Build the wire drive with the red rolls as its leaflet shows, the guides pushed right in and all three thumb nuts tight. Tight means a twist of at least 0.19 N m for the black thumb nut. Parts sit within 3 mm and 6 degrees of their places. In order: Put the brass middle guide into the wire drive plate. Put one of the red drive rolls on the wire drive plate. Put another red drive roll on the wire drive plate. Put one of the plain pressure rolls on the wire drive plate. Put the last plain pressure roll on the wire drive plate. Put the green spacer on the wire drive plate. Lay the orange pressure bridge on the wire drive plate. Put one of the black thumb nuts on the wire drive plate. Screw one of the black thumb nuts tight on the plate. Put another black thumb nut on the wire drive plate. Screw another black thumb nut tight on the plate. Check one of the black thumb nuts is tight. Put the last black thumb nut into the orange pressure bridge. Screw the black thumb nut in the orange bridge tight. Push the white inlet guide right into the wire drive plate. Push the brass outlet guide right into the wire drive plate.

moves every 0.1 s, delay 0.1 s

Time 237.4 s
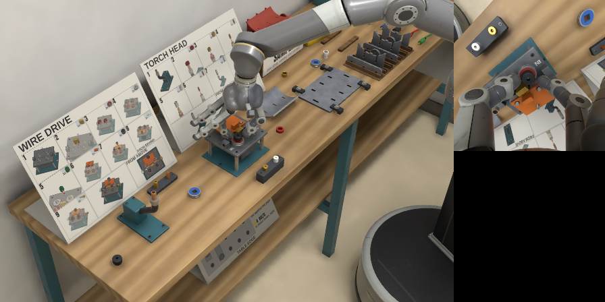C542 R514805614491600499404491475028t500473676i530623659m500524678r470623658e613699615

R500505500501462497500
R500503500500483498500r500503497
R500500500500497499500
Ri500503497
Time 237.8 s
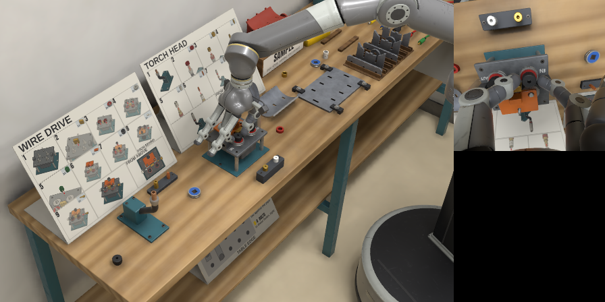C542 R514807614496600497424495435028t500473676i530623659m500524678r470623659e610703621

hold
Rt500505500i500502498m500495500r500502498
hold
Rt500505500m500495500
R500501499t500501500m500499500
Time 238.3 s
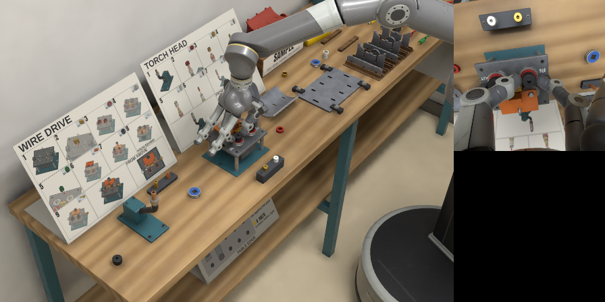C542 R514807614497600497423495436023t500475676i530622660m500522678r470622659e610703621

Rt500508497i500501499m500488495r500501499
Rt500515494i500498502m500476490r500498502
R500500500t500521491i500494505m500469485r500494505
Ri500492506m500470486r500492506
R500500500500506500500i500492506r500491506
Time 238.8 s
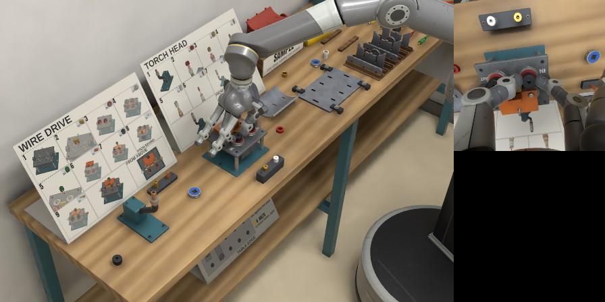C542 R514807614497600497423495436019t500477675i530619662m500519677r470619662e609704621

R500499500500517500500t500520492i500494504r500493505
R500499500500524500500i500498501r500492505
R500500500500526500500r500492505
R500499500500527500500
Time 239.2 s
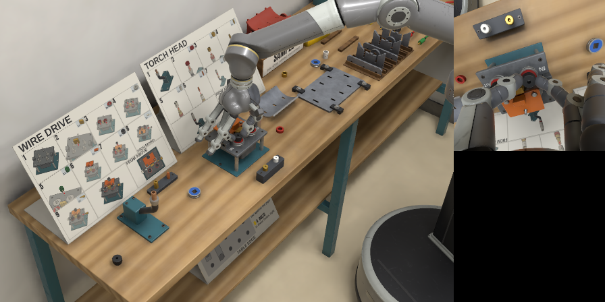C542 R514807614496600498411496454018t500477675i530606672m500519677r470609669e610703619

R500499499500527500500i500504498r500495503
R500500499500527500500m500470486r500496502
R500500499500526501500
R500499498500526500500
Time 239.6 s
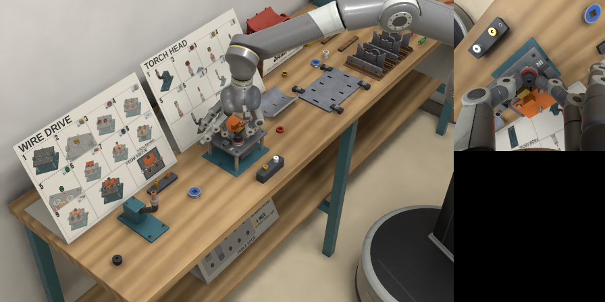C542 R514807614496600500400496493018t500477675i530606671m500519677r470602673e610704615

R500499498500527500500i500499500r500497501
R500500499500527500500
R500499499500526500500i500497502r500497501
R499500499500520500500i500495503r500497501
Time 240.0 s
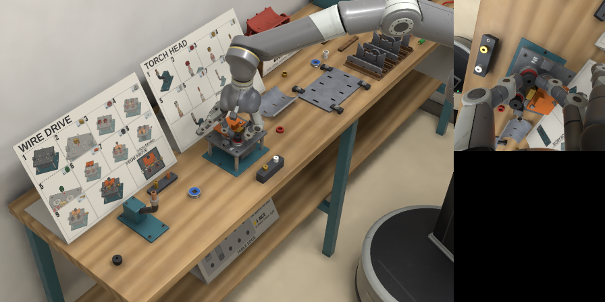C542 R515807614496600501406495533018t500478675i530606671m500519677r470598675e611705611

R499500497500510500500
Ri500498501
Ri500499500
hold
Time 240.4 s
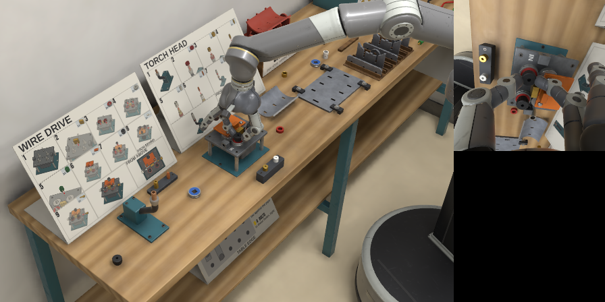C542 R515807615496600503414496550017t500478675i530602674m500519677r470595676e611706610

Rt500510496i500499500m500485494
Rt500499500i500501500m500499500
Rt500498500i500501500m500501500
Rt500498500m500502500
Rt500498500m500502500
R500500500
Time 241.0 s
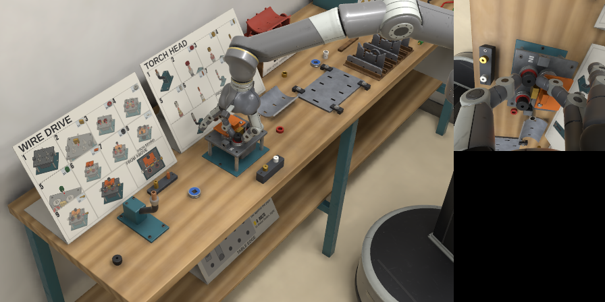C542 R514807614496600502414496550023t500475676i530602673m500521678r470595676e611706610

hold
Rt500501500
R500500500t500501500
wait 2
R500500500500490500500
R500500500500479500500
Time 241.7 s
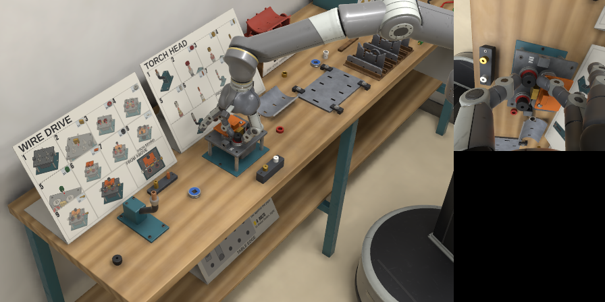C542 R514807614496600502414496550024t500474676i530602673m500522678r470595676e611706610

R500499501500476501500
R500499500500478501500
R500499500500487500500
R500500500i500502498m500501500r500504498
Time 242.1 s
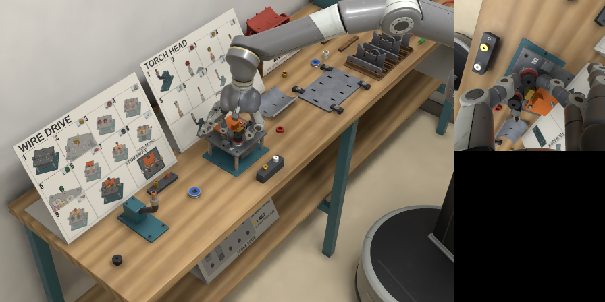C542 R514807614495600501402495519025t500474676i530602673m500522678r470595676e611704613

Rt500499500i500510494m500502500r500513493
R500500500500500500500r500513493
Ri500510493r500513493
Rt500504500i500514488m500496500r500520486
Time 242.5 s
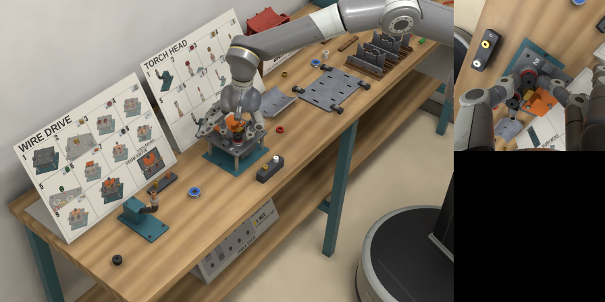C542 R514807614495600501401495515026t500474676i530611668m500524678r470605671e611704613

hold
Rt500505500i500512490m500495500
Rt500499500m500495500
Rt500507497i500505496m500489496r500499501
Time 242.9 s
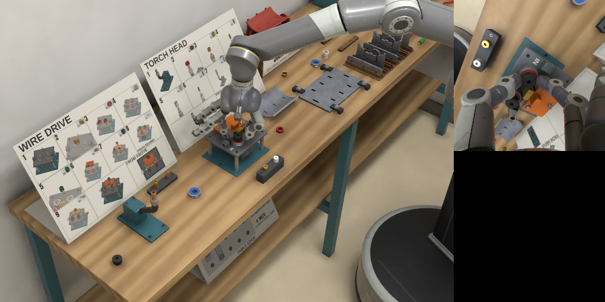C542 R514807614495600501401495515022t500476676i530619662m500521678r470623658e611704613

Rt500515494i500499501m500478490r500495504
R500500500500501500500t500522491i500494505m500470485r500493506
R500499500500507500500i500490508r500492506
R500499500500513500500i500490507r500492506
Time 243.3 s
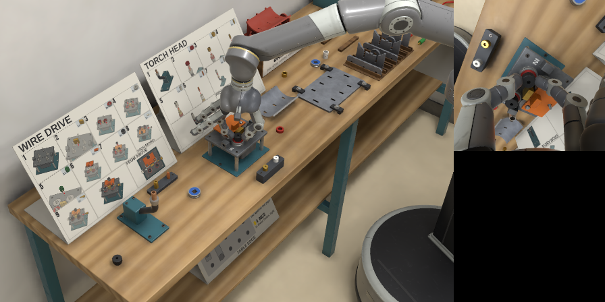C542 R514807614495600501401495516018t500477675i530620661m500519677r470620661e611704613

R500499500500516500500i500493505r500492506
R500499500500516500500i500494504r500492505
R500499500500516500500i500492505r500492505
R500499500500515500500i500494504r500492505
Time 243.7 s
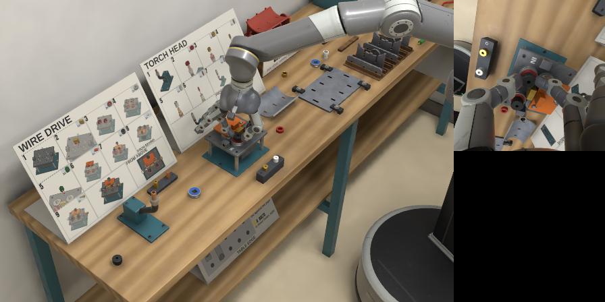C542 R514807614496600502407495537018t500477675i530610669m500519677r470611668e611705611

R500499499500510500500i500495503r500492505
Ri500497501r500492504
hold
Ri500498501
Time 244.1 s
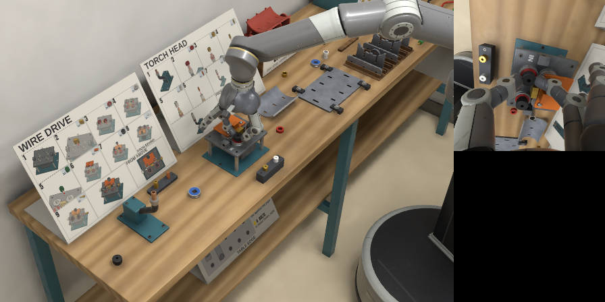C542 R515807615496600503413496550018t500477675i530603673m500518677r470601674e611706610

Rt500516494i500498501m500478491r500498501
Rt500505498i500499500m500492497r500501500
Rt500499500i500501500m500501500
Rt500498500m500502500
Rt500498500m500502500
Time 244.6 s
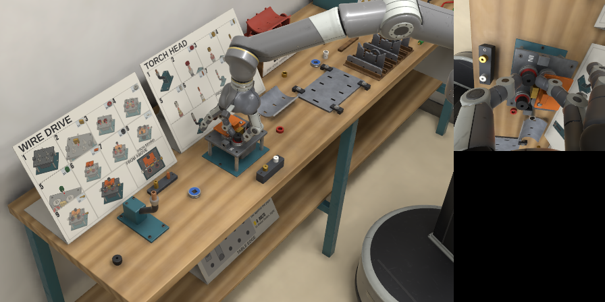C542 R515807614496600502414495550022t500475676i530602673m500520678r470599675e611706610

hold
Rt500499500
hold
Rt500501500
Rm500500499
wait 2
R500500500500488500500
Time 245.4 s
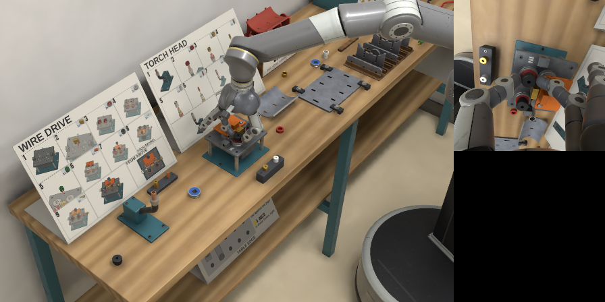C542 R514807614496600502413495550024t500474676i530602674m500522677r470599675e611706610

R500500500500477500500
R500499501500473500500
R500499500500475500500
R500500500500485500500
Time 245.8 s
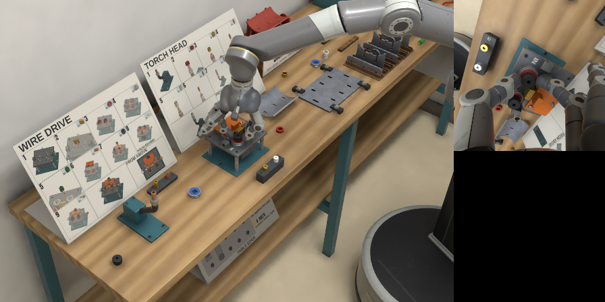C542 R514807614496600501402495519024t500474676i530602674m500522677r470599675e611705612

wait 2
R500499500500500500500
hold
Rt500504500i500522483m500499501r500526482
Rm500498501
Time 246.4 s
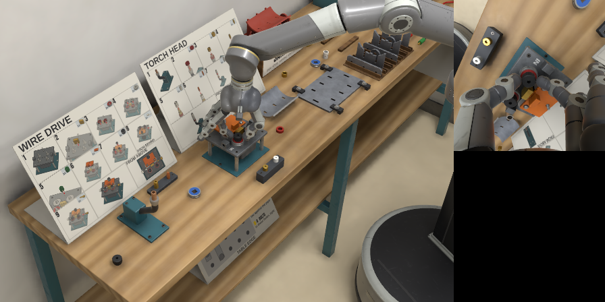C542 R514807614496600501401496510024t500474676i530603673m500522677r470599675e610704614

Rt500499500
R500500500t500499500m500496501
Rt500505498i500502499m500494498r500501499
Rt500514495i500498503m500483493r500497503
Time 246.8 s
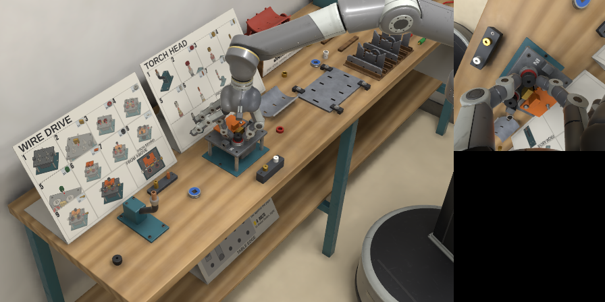C542 R514807614495600501401495510023t500474676i530624657m500521678r470624657e610704614

Rt500521492i500493506m500473487r500493506
Rt500522491m500471486r500492507
Rt500521492i500490508r500490508
Ri500494504r500492506
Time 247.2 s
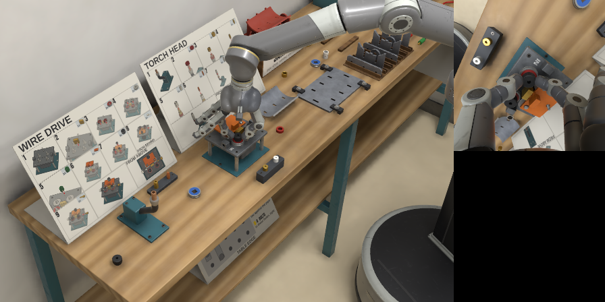C542 R514807614496600501401496510018t500477675i530614666m500519677r470617664e610704614

Ri500496503r500493505
Rm500471486
hold
Ri500501499r500498501
hold
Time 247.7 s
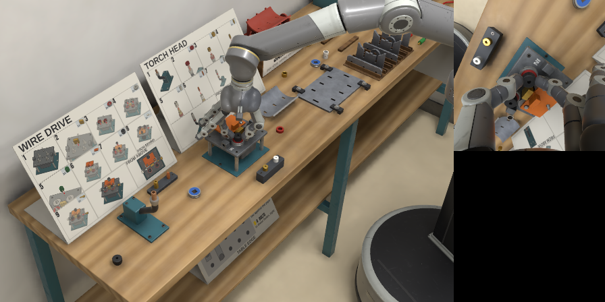C542 R514807614496600501401496511018t500478675i530608670m500519677r470609670e610704614

R500499500500501500500r500498501
R500499500500506500500i500497502r500496502
R500499500500510500500i500495503r500496502
R500499500500507500500i500496502r500496502
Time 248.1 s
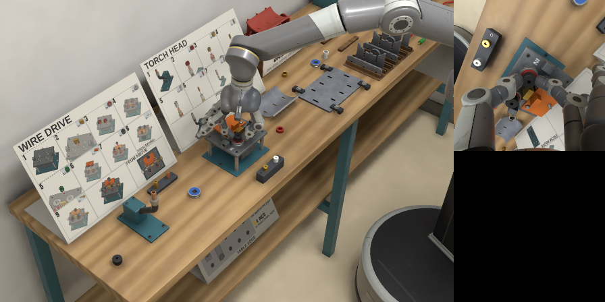C542 R514807614496600501401496517018t500478675i530607671m500519677r470605672e611704613

Rr500496502
Ri500498501r500496502
Ri500496502r500496502
hold
Rr500497501
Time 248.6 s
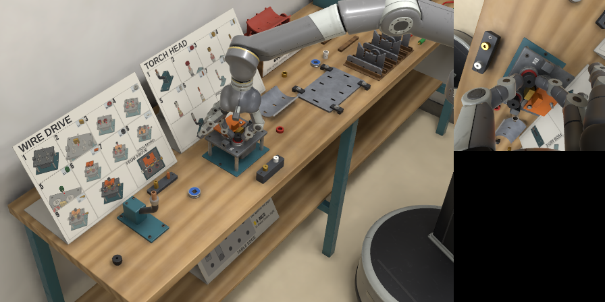C542 R514807614496600501402496520018t500478675i530602673m500519677r470599674e611704613

Ri500497501r500497501
hold
Ri500497501r500498501
Ri500497501
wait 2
Rt500510497m500484494
Rt500501500i500501500m500499500
Rt500499500m500501500
R500499500t500498500m500503500
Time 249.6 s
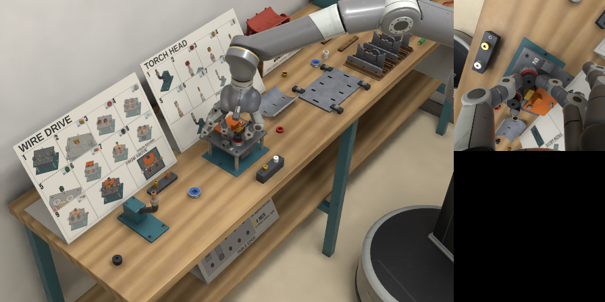C542 R514807614496600501402496520020t500476676i530596676m500520678r470595676e611704613

Rt500498499
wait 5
Ri500508496m500501500r500509496
Rt500499501i500517490m500502500r500517491
R500501500i500517490r500521487
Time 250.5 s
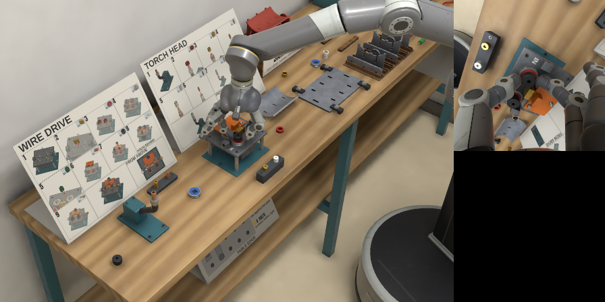C542 R514806614496600501402496521025t500474675i530597675m500523678r470596676e611704613

Ri500516489r500519487
Ri500514490
Ri500510492r500508493
hold
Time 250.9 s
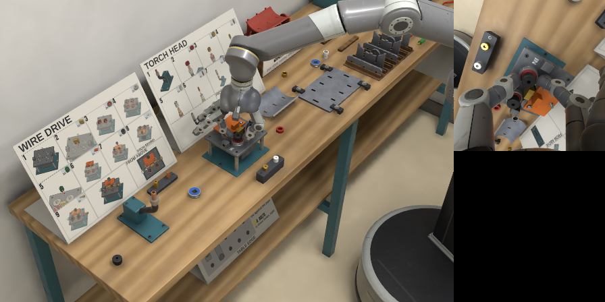C542 R514807614496600501402496521028t500473676i530618663m500524678r470620661e610704613

R500498501i500503497m500501500r500503497
R501487501500501500500r500503497
R502477502500505500500r500503497
R508480509500520500500r500503497
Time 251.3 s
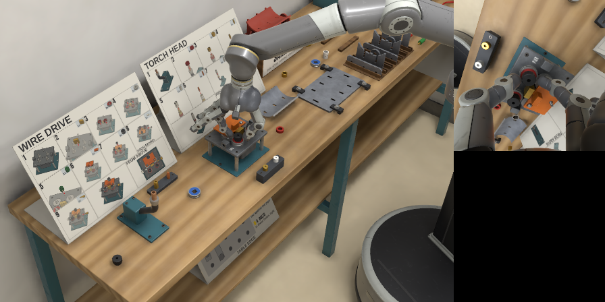C542 R514805614496600501402496521028t500473676i530624658m500525678r470619662e611703613

R514490516500537500500r500503497e510486489
R517496519500544500500r500503497
R517500519500544500500
R513509516500537500500
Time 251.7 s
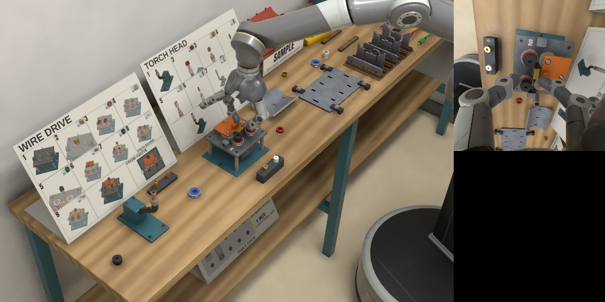C542 R520799620496600503423495564029t500473676i530624657m500525678r470617664e615697609

R509516512500527500500
R505518506500514499500r500506495
R502516501
R500509500
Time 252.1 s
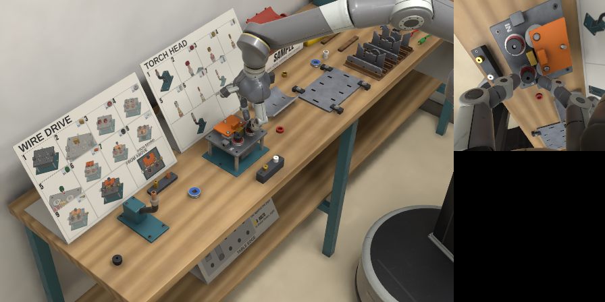C542 R524804626498600504456496590029t500473676i530624657m500525678r470616665e615698607

Rr500505496
Rr500505496
Rr500505496
Rt500504500m500497501r500504496
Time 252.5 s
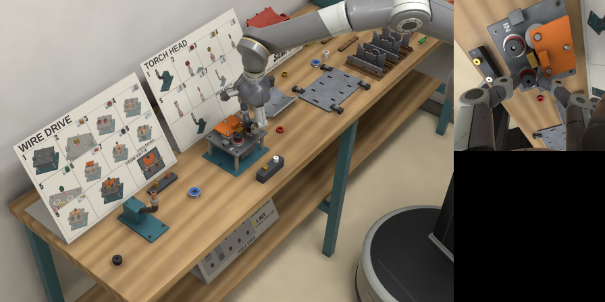C542 R524807626498600504456496590028t500473676i530624657m500525678r470620661e615699607

Rt500505500m500496501r500503497
Rt500505500m500496500
Rt500499500m500494500
Rt500499500m500494500
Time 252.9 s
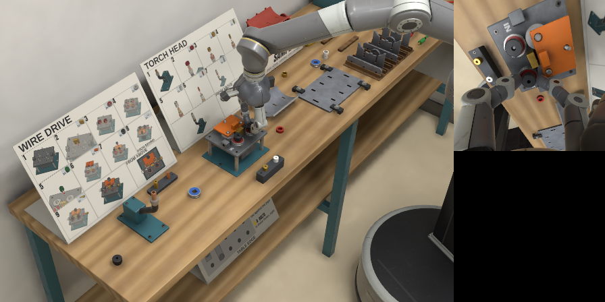C542 R524807625498600504456496590023t500476676i530624657m500522678r470624657e615699607

Rt500508497i500498502m500489496r500498502
Rt500518494i500494505m500479491r500493506
Rt500524491i500493506m500470485
Ri500492506r500492506
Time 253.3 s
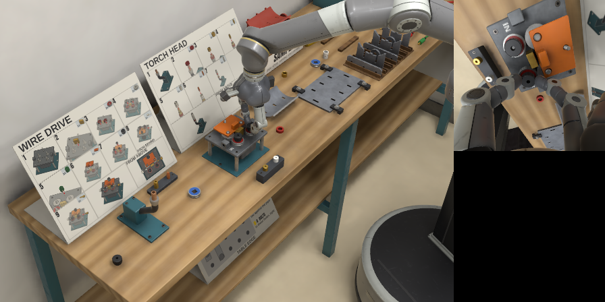C542 R524807626498600504456496590019t500476676i530623659m500519678r470623659e615699607

Rt500522491i500492506m500469485r500492506
Ri500492506r500492506
Ri500492505r500492505
Ri500492505r500492505
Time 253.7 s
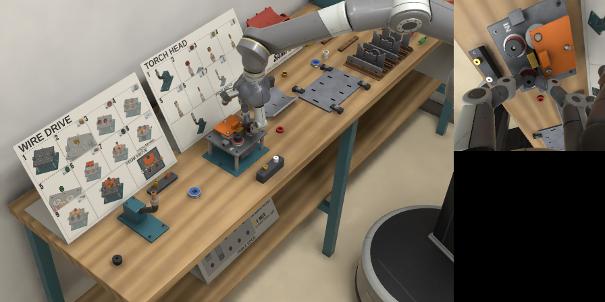C542 R524807625498600504456496590018t500477676i530613666m500519678r470613666e615699607

Ri500492505r500492505
R500500500501501500500i500492505r500492505
R500500500501506500500i500492504r500492504
R500500501500510500500i500493504
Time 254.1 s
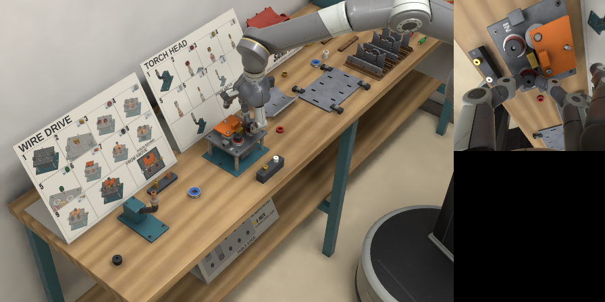C542 R524807625498600504457495590018t500477676i530604672m500519678r470603672e615699606

Ri500494503
R500500500500502500500r500496501
hold
hold
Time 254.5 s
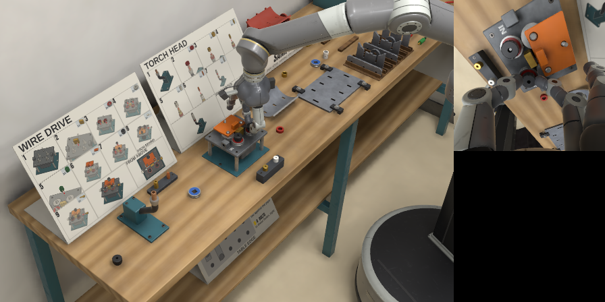C542 R524807625499600505465495594018t500477676i530596676m500519678r470596676e615700606

R500500501500505500500
R500500501500510500500
R500500500500511500500
R500500500500510500500
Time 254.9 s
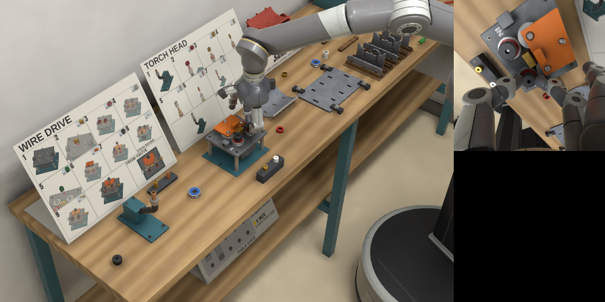C542 R524807625499600505474495596018t500477676i530595676m500519678r470594676e615700605

R500500501500506500500
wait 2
Rt500511496m500484493
Rt500501500m500499500
Rt500498500m500501500
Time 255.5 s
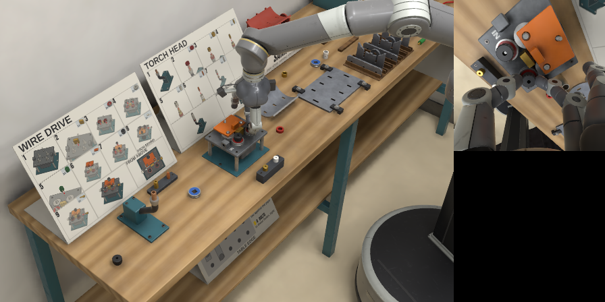C542 R524807625499600505480495598019t500477676i530595676m500519678r470594676e615701604

Rt500497500m500502500
R500500500t500497500m500503500
Ri500502499m500504500r500502499
Rt500498500i500504498m500504500r500504498
hold
